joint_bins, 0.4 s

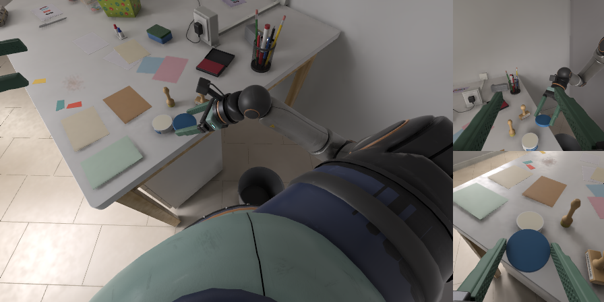R joints 9 36 -22 134 -141 67 6, 429 -107 810, 61 52 -59, 65 -76 -1, 68. L joints 54 33 -22 82 126 -83 123, 485 107 1045, -8 -99 -7, -100 8 -3, 80. Torso joints 223. Camera 95 -34 1225, 40 -26 -88, -53 -85 0

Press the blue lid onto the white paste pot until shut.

131 121 124 125 120 130 131 185 128 128 128 128 128 128 128 255 128
